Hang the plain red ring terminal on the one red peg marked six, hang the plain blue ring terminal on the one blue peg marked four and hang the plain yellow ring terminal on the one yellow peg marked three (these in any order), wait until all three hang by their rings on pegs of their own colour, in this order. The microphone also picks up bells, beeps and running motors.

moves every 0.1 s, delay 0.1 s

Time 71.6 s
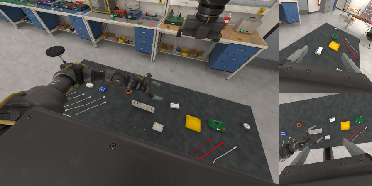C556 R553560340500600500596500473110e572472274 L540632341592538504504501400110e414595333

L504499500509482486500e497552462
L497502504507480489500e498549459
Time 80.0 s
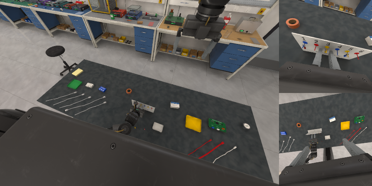C556 R553560340500600500596500473110e572472274 L503686339527564572593500464022e423641270

L496498490
L493498489
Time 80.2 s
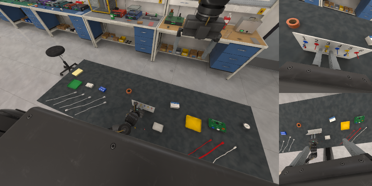C556 R553560340500600500596500473110e572472274 L502686337527564572593500464022e422641269

L489497491
L480498497
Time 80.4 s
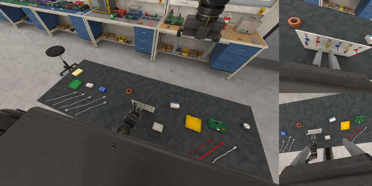C556 R553560340500600500596500473110e572472275 L500686336527564572593500464022e420640268

L472499502e470491504
L470500509
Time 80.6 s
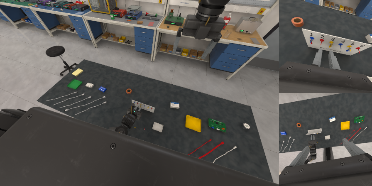C556 R553560340500600500596500473110e572472275 L495685336527564572593500464022e414639268

L474500511
L482501511
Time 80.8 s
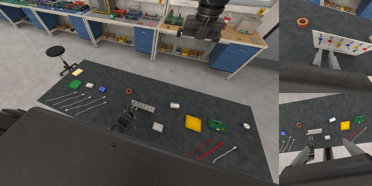C556 R553560340500600500596500473110e572472274 L489686338527564572593500464022e409637269

L490501508
L497500505
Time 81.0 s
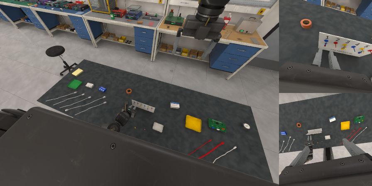C556 R553561340500600500596500473110e572472274 L487686340527564572593500464022e406636270

hold
hold
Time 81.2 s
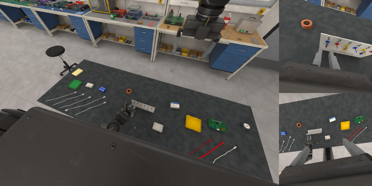C556 R553561340500600500596500473110e572472275 L486686340527564572593500464022e406636271

hold
L501501504500500500496
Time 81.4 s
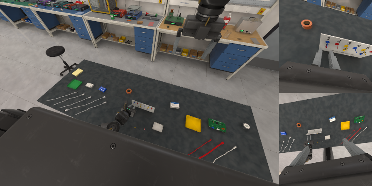C556 R553561340500600500596500473110e572472275 L487686340527564572593500464022e406636271

L503501508500500500493
L504501509
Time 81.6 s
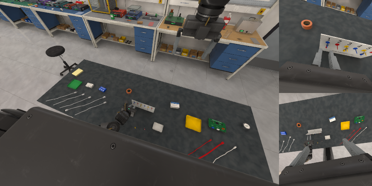C556 R553560340500600500596500473110e572472275 L487686342527564572593500464015e406636272

L504502508
L502501505
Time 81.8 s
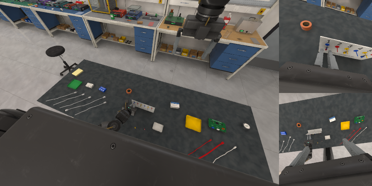C556 R553561340500600500596500473110e572472275 L488687344527564572593500464015e407636273

L501500503
hold
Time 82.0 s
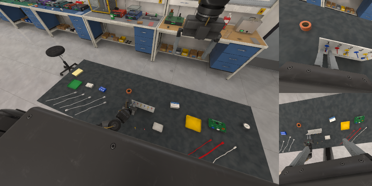C556 R553561340500600500596500473110e572472275 L488687344527564572593500464015e407636273

hold
hold
L500500500500500500485
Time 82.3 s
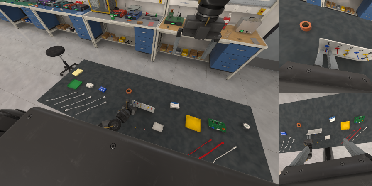C556 R553560340500600500596500473110e572472275 L488687344527564572593500464015e408636273

hold
hold
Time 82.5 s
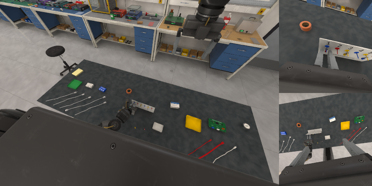C556 R553561340500600500596500473110e572472275 L488687344527564572593500464005e407636273

hold
hold
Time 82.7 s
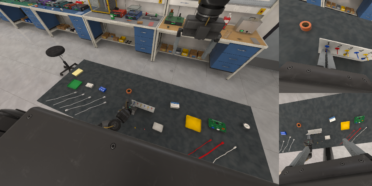C556 R553560340500600500596500473110e572472275 L488687344527564572593500464004e408636273

hold
L500499498
L499498496
L498498494
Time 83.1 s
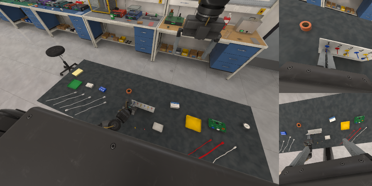C556 R553561340500600500596500473110e572472275 L488686344527564572593500464004e407636273

L497498493
L497498492
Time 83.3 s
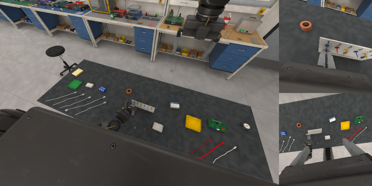C556 R553561340500600500596500473110e572472275 L488686343527564572593500464004e407636272

L497499491
L501499491
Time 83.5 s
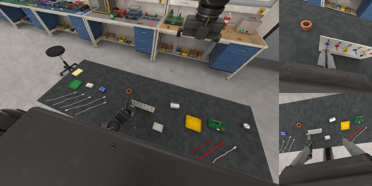C556 R553560340500600500596500473110e572472275 L487686341527564572593500464004e406636271

L507499491
L515499490e513506497
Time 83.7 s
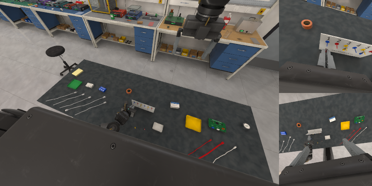C556 R553560340500600500596500473110e572472275 L487685339527564572593500464004e407636269

L522499487
L531499485
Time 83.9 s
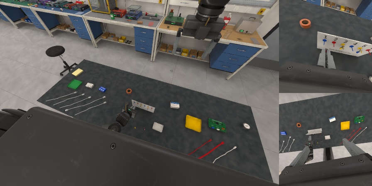C556 R553560340500600500596500473110e572472275 L491685337528564572593500464004e411638269

L538500484
L542500484
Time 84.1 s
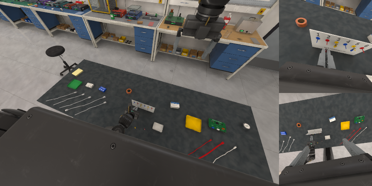C556 R553560340500600500596500473110e572472274 L498685334528564572593500464004e419640266

L542500485
L540500487e540505494
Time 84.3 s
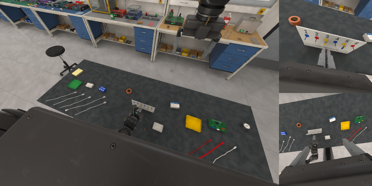C556 R553560340500600500596500473110e572472275 L506685331527564572593500464004e428642264

L537500489
L530500492
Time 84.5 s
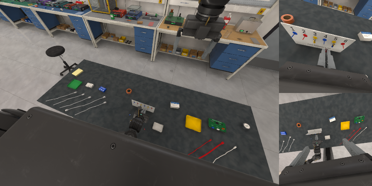C556 R553560340500600500596500473110e572472275 L515685328527564572593500464004e436643263

L523501494
L515501498
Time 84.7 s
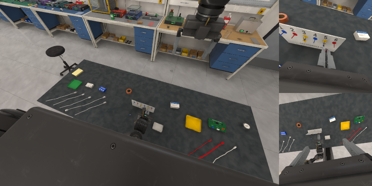C556 R553561340500600500596500473110e572472275 L521685326527564572593500464004e442643262

L509500500
hold
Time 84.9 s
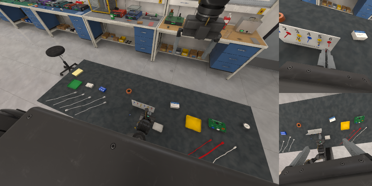C556 R553560340500600500596500473110e572472275 L523686326527564572593501464004e444643262

L501500500
hold
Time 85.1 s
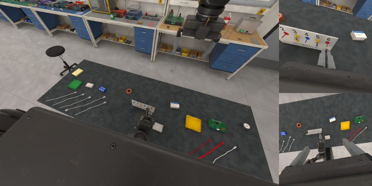C556 R553560340500600500596500473110e572472275 L524686326527564572593500464004e444643262

hold
L500500502
L501501503
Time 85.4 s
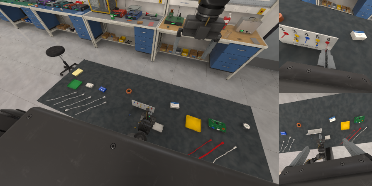C556 R553560340500600500596500473110e572472275 L524686326527564572593500464004e444643262

L501501504
L502501505
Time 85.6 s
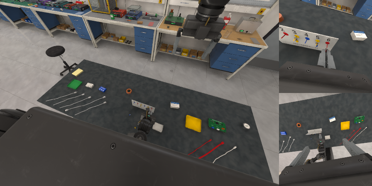C556 R553560340500600500596500473110e572472275 L524686327527564572593500464004e444643262

L502500506
L503501506
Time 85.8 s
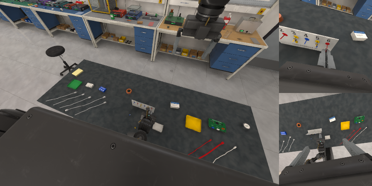C556 R553560340500600500596500473110e572472275 L525686328527564572593500464004e445643263

L503501505
L502501504500500500518
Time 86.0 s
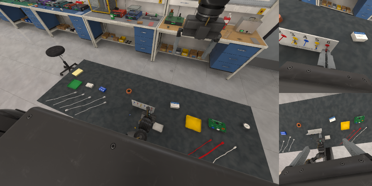C556 R553560340500600500596500473110e572472275 L525686330527564572593500464004e445643264

hold
L500500501
